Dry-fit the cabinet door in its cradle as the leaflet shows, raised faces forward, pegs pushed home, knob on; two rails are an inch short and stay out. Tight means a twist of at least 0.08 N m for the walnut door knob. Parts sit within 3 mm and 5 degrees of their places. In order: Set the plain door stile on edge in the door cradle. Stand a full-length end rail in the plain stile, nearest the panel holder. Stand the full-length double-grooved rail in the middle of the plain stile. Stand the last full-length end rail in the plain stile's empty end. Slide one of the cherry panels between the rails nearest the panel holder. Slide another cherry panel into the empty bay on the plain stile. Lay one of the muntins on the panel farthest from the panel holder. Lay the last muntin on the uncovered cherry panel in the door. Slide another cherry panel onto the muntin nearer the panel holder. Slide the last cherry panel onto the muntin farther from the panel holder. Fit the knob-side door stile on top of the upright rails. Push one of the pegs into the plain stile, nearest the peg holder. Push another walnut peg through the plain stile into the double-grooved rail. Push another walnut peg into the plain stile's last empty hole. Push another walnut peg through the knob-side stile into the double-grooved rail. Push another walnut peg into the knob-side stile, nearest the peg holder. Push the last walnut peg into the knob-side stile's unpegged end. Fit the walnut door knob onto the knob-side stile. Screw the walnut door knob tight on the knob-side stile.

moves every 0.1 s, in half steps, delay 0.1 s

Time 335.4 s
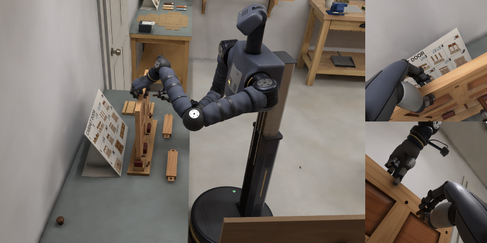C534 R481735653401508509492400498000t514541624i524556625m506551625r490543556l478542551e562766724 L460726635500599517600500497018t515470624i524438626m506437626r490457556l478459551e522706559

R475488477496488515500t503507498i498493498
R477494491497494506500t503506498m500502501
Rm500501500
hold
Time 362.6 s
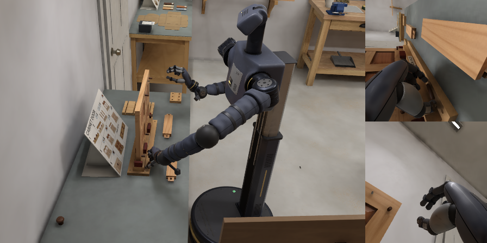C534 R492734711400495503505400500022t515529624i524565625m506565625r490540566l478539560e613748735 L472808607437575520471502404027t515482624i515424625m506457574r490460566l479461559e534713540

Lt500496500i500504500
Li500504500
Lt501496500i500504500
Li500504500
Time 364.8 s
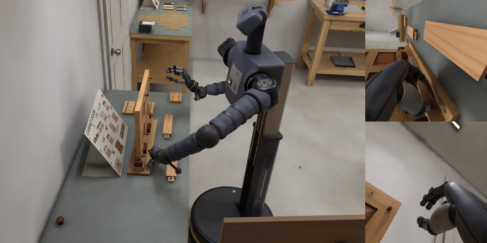C534 R492734711400495503505400500022t515529624i524565625m506565625r490540566l478539560e613748735 L474805606437575521471502404021t515479624i515431625m506456563r490458557l478459551e535710537

hold
hold
hold
L516492496500496502500
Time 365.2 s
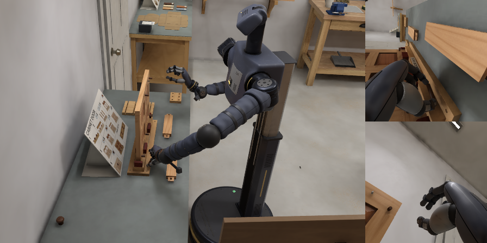C534 R492734711400495503505400500022t515529624i524565625m506565625r490540566l478539560e613748735 L474805606437575521471502404021t515479624i515431625m506455562r490457556l478458551e535710537

L530486494501492504500
L533488488501484508500
L530494482502474512500
L526498479499470510500
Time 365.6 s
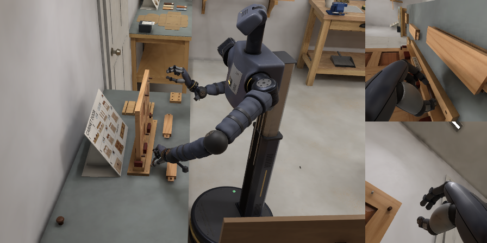C534 R492734711400495503505400500022t515529624i524565625m506565625r490540566l478539560e613748735 L480802603431571513483501401021t515479624i515431625m506455562r490457556l478458551e548716528

L523498477497470506500
L518500480494472503500
L514502482490476497500
L510500483486478486500
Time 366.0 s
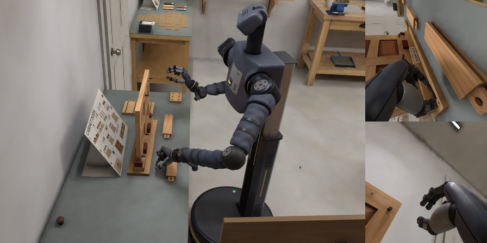C534 R492734711400495503505400500022t515529624i524565625m506565625r490540566l478539560e613748735 L484802598429570494504496400012t516472624i516437624m506455562r490457556l478458551e562726524

L508502481483480478500t500496499i500504500r500499500
L503502479485486474500t499501501i499497502m500502512r500502510l501503509
L500500486492492481500t499500501i499498502
Lt499499501i499501501r500502508
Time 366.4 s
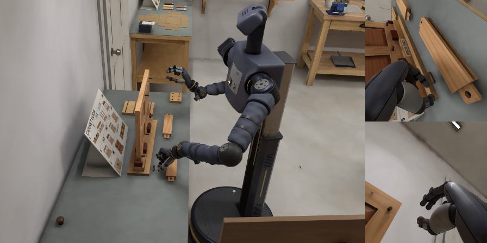C534 R492734711400495503505400500022t515529624i524565625m506565625r490540566l478539560e613748735 L486803593442579480513485402010t515471624i516436625m506457571r490459564l479461558e555720524

L502500500500500498500t500496500i500504500m500499503l500500502
Lt500496500i500505500
Lt500496500i501505500
Lt500497500i501505500
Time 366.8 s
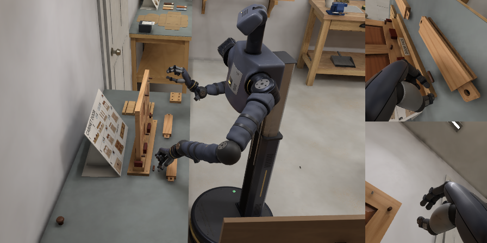C534 R492734711400495503505400500022t515529624i524565625m506565625r490540566l478539560e613748735 L486803593443580479513484402003t515467624i516441626m506456574r490460566l479461560e555719524

Lt500497500i501505500
Lt500497500i500505500
Lt500496500i500505500
Lt500496500
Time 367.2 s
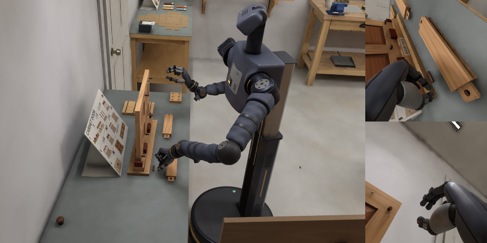C534 R492734711400495503505400500022t515529624i524565625m506565625r490540566l478539560e613748735 L486803593443580479513484402000t515463624i516447626m506456574r490460566l479461560e555719524

L499500504501502496500t500508500i499489499
L494502513505504491500t499518500i498478500
L490502517508506487500t500522500i499476499
L490504519510508485500t500515500
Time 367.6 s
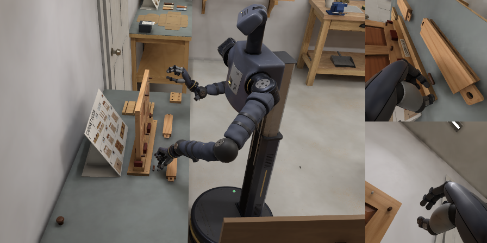C534 R492734711400495503505400500022t515529624i524565625m506565625r490540566l478539560e613748735 L485804596448584484510487401019t515477624i515429626m506456574r490460566l479461560e549715526

L488502520510508485500
L490504519508508485500
L490504519508506485500
L488500514508504487500
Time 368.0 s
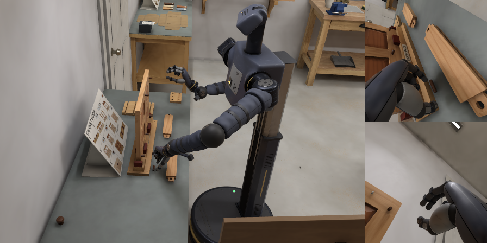C534 R492734710400495503505400500022t515529624i524565625m506565625r490540566l478539560e613748735 L483805601457590493503494400030t515484624i515423625m506456574r490460566l479461560e534701536

L485500510507504489500e446448565
L488504514507506489500e476486535
L494510513506506487500e487508524
L495516507505504491500e492516517
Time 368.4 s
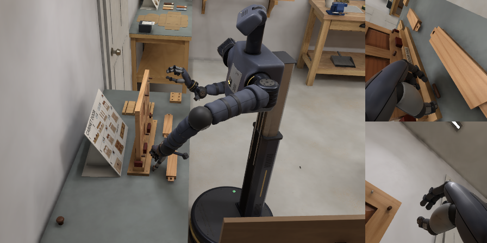C534 R492734711400495503505400500022t515529624i524565625m506565625r490540566l478539560e613749735 L480806604464593500498499400030t515484624i515423625m506456574r490460566l479461560e526695546

L494520503501502496500e497518510
L494520503
L494518501
L496514501
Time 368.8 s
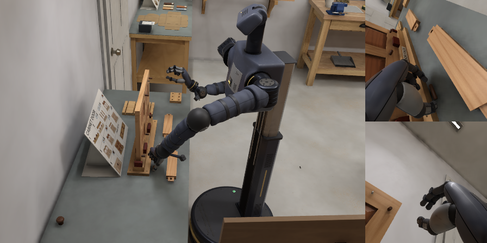C534 R492734711400495503505400500022t515529624i524565625m506565625r490540566l478539560e613748735 L479810604466594501497500400030t515484624i515423625m506456574r490460566l479461560e525699548

L496510501
L496508499
L498508500
hold
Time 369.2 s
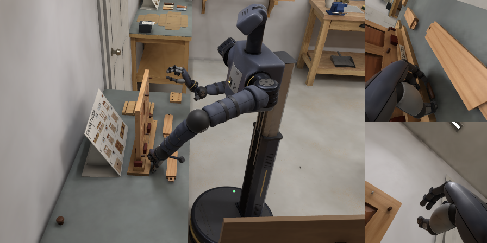C534 R492734711400495503505400500022t515529624i524565625m506565625r490540566l478539560e613748735 L478812604466594501497500400030t515484624i515423625m506456574r490460566l479461560e525701549

L500502500
hold
hold
Lt500494500i500504500
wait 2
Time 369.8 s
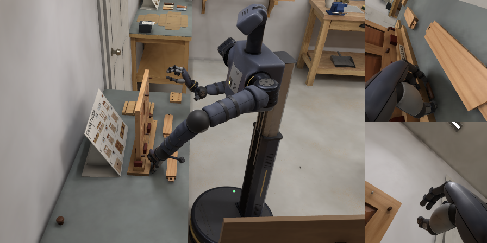C534 R492734711400495503505400500022t515529624i524565625m506565625r490540566l478539560e613748735 L478812604466594501497500400026t514481624i515425625m506456574r490460566l479461560e525701549

Lt501495500i500504500
hold
Lt501496500i500504500
Lt501499500i500499500
Lt501496499i501503500m500500499r500500499l500500499
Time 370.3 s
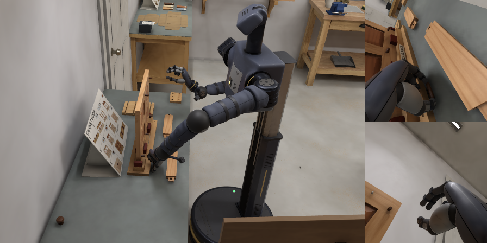C534 R492734711400495503505400500022t515529624i524565625m506565625r490540566l478539560e613748735 L478812604466594501497500400022t514478625i515427625m506456574r490460566l479461560e525701549

Lt501494499i501505500m500500497r500500497l500500497
hold
L500502500m500500497r500500497
Lt500494499i500506499m500500497r500500497l501499498
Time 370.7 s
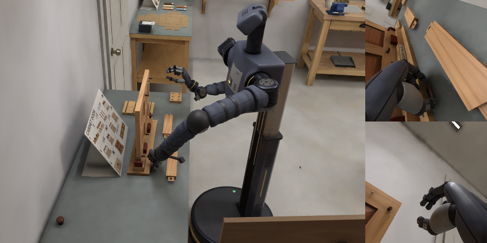C534 R492734711400495503505400500022t515529624i524565625m506565625r490540566l478539560e613748735 L478812604466594501497500400020t515477624i515428626m506456570r490460562l479461556e525701549

Lm500500497l501499498
Lm500500497r500499498l501499498
hold
L500500498m500500498r500499498l500499498
L499500494
L500500484t500495499i501505499l500500499
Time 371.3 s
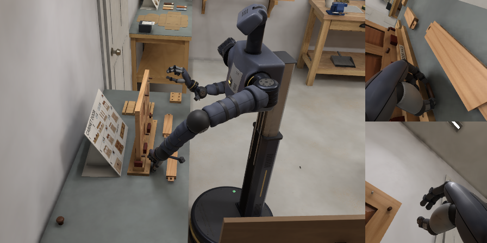C534 R492734711400495503505400500022t515529624i524565625m506565625r490540566l478539560e613748735 L478812604466594501497500400020t515477624i515428625m506456567r490459559l479459554e525701549

L500498472i501504499l500501501
L503498463m500500501r500500501
L505500457e518502469
L504500455t500496500e524504465
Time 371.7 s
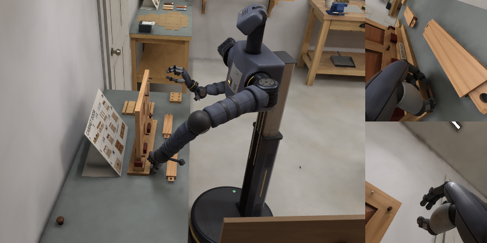C534 R492734711400495503505400500022t515529624i524565625m506565625r490540566l478539560e613748735 L479812597466594501497500400020t514477624i515428625m506456567r490459559l479460554e528701544

L504500453e520506469
L504500453e519502473
L506500453e523504471
L505500457e525506471
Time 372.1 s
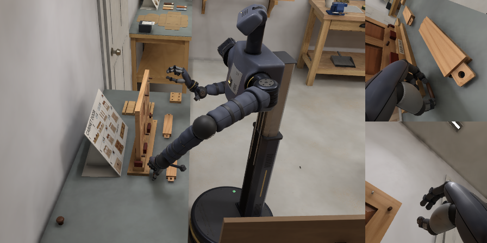C534 R492734711400495503505400500022t515529624i524565625m506565625r490540566l478539560e613748735 L480812587466594501497500400020t514477625i515428625m506456567r490459560l479460554e533702537

L503500463e519506477
L502500471e514506484
L500502482e513506488
L499502492
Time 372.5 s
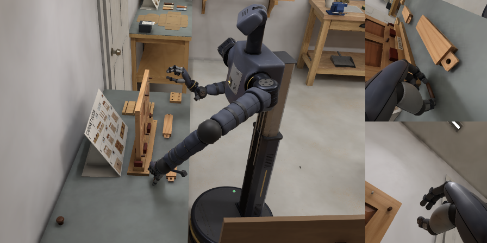C534 R492734711400495503505400500022t515529624i524565625m506565625r490540566l478539560e613748735 L481812579466594501497500400020t514477625i515428625m506456567r490459560l479460554e536703534

hold
hold
hold
Lt501498500i500502500
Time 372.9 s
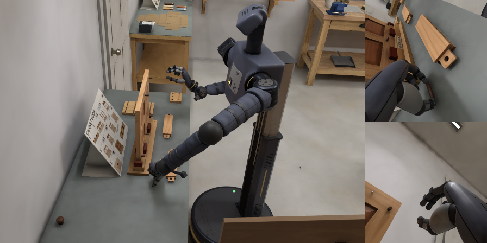C534 R492734711400495503505400500022t515529624i524565625m506565625r490540566l478539560e613748735 L481812579466594501497500400020t514477625i515428625m506456567r490459560l479460554e537703533

Lt500501500i500501500
Lt500502500i500498500
Lt500503500i500497500
Lt500504500i500496500
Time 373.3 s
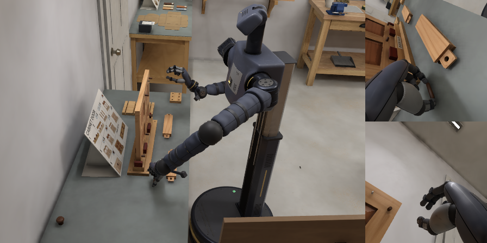C534 R492734711400495503505400500022t515529624i524565625m506565625r490540566l478539560e613748735 L481812579466594501497500400023t514479625i515427625m506456567r490459560l479460554e537703533

Lt500506500i500495500m500500502r500500502l500500501
Lt501505500i500495500m500500504l500500502
Lm500500505
Lm500500504r500500502l500500502
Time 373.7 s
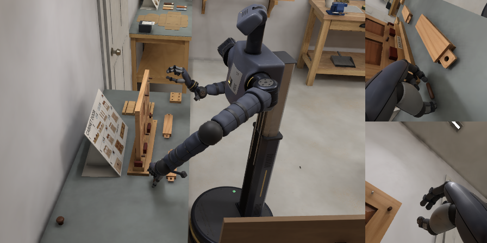C534 R492734711400495503505400500022t515529624i524565625m506565625r490540566l478539560e613748735 L481812579466594501497500400031t514484625i515421625m506456570r490459561l478460556e537703533

Li500501500m500500503
Lr499500502l500500502
Lr499500502
Lt501500499
Lr500500502
L500496500l501501501
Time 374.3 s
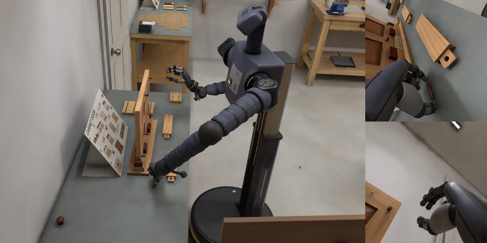C534 R492734711400495503505400500022t515529624i524565625m506565625r490540566l478539560e613748735 L481812579466594501497500400031t515485624i515421625m506456574r490459565l478460558e537703533

L502486500r500501501
L502472500e506480487
L500460500e512470482
L500454500e508468485
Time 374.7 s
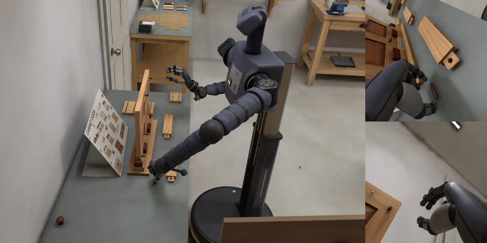C534 R492734711400495503505400500022t515529624i524565625m506565625r490540566l478539560e613748735 L481806579466594501497500400031t515485624i515421625m506456574r490460566l479461559e538699531

L500458500e510474485
L500472500
hold
L500498500
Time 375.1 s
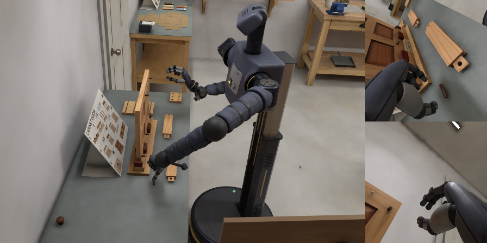C534 R492734711400495503505400500022t515529624i524565625m506565625r490540566l478539560e613748735 L481800579466594501497500400031t515485624i515421625m506456574r490460566l479461559e539695529

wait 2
Lt500501501i500499501
Lt500506501i500492501
Lt500516502i500483501
Lt500523499i500478498
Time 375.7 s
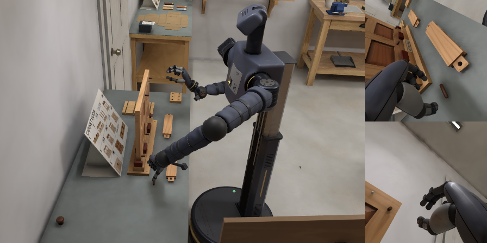C534 R492734711400495503505400500022t515529624i524565625m506565625r490540566l478539560e613748735 L481800579466594501497500400042t515492625i515413627m506456574r490460566l479461559e539695529

Lt500520498i500482497
Lt500512497
hold
hold
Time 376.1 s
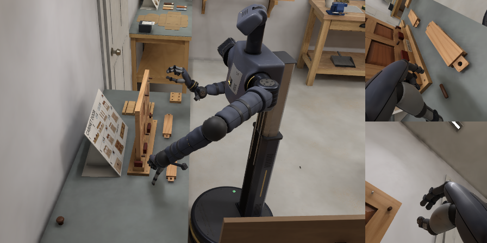C534 R492734711400495503505400500022t515529624i524565625m506565625r490540566l478539560e613748735 L481800579466594501497500400071t515512623i515395624m506456574r490460566l479461559e539695529

hold
hold
hold
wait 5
L504498503504486503500t500488502i500511502
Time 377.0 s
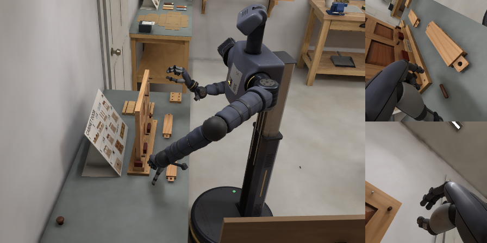C534 R492734711400495503505400500022t515529624i524565625m506565625r490540566l478539560e613748735 L481800579466594501497500400072t515512623i515395624m506456574r490460566l479461559e539695529

L507496507509472507500t500484501i500517499
L511496507513462506500t500484497i500515497
L509496507513458506500t500488491i500512489
L506502503513460504500t501488483i501512484
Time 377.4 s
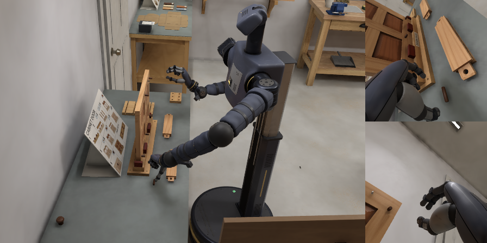C534 R492734711400495503505400500022t515529624i524565625m506565625r490540566l478539560e613748735 L482799580462592499524508403043t515493621i515414620m506456574r490460566l479461559e548700522

L502506500510466503500t501491486i502511487
L499510496510468499500t501488491i502510493
L495512493512464497500t500489497i501509499
L491514489513458494500t501489499i500505500
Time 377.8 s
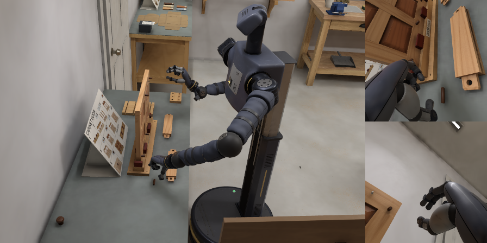C534 R492734711400495503505400500022t515529624i524565625m506565625r490540566l478539560e613748735 L482801580463593496549516414022t517479607i517429608m506456574r490460566l479461559e555709519

L488516485515454490500t500498500i500505500
L484512486517452488500
L480508486516450486500t500502500
L480502486514450484500t500498500
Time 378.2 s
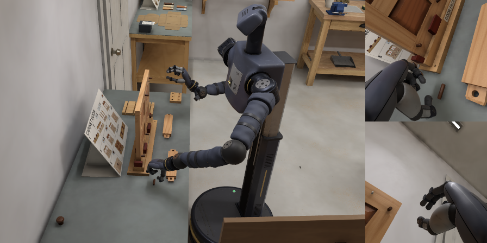C534 R492734711400495503505400500022t515529624i524565625m506565625r490540566l478539560e613748735 L479804576474596496578519440017t517476607i517433608m506456574r490460566l479461559e559716520

L483498490512452484500t500496500
L489500493510454483500t500499499i500502499e487504510
L496506497510454481500t500498500i500500499e483504512
L502512500508458483500i500499500
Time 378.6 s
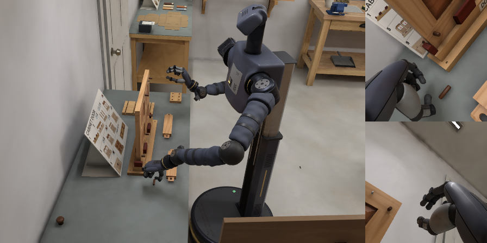C534 R492734711400495503505400500022t515529624i524565625m506565625r490540566l478539560e613748735 L477805574488599498596511473014t517474606i517434607m506456574r490460566l479461559e556717522

L508520501506464483500i500499501
L510518501502472486500
L508514501501482490500
L504508501501490496500
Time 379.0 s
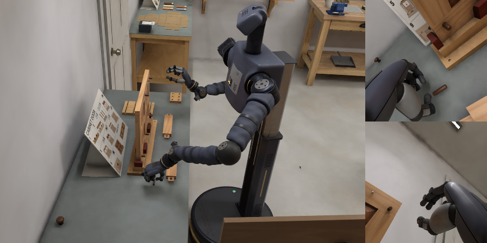C534 R492734711400495503505400500022t515529624i524565625m506565625r490540566l478539560e613748735 L479809575499600500600501495013t517472607i517433608m506456574r490460566l479461559e555720525

hold
hold
hold
L500520500500502500500
L500538500e494516513
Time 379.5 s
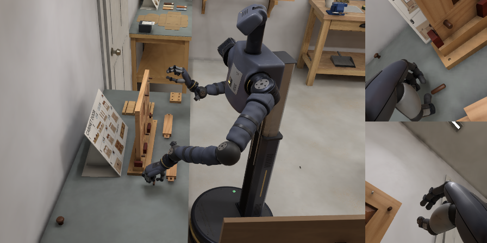C534 R492734711400495503505400500022t515529624i524565625m506565625r490540566l478539560e613748735 L479809575500600500600500497013t517472607i517433608m506456574r490460566l479461559e555722525

L502536502
L500522500
L500510500
hold
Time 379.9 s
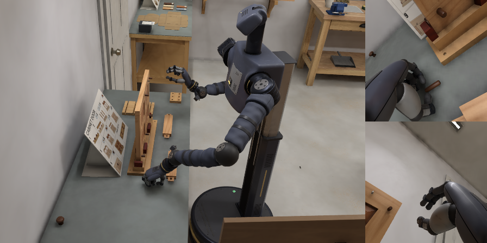C534 R492734711400495503505400500022t515529624i524565625m506565625r490540566l478539560e613748735 L479816575500600500600500496013t517472607i517433608m506456574r490460566l479461559e554724527

hold
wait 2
L502502500
hold
L500504500
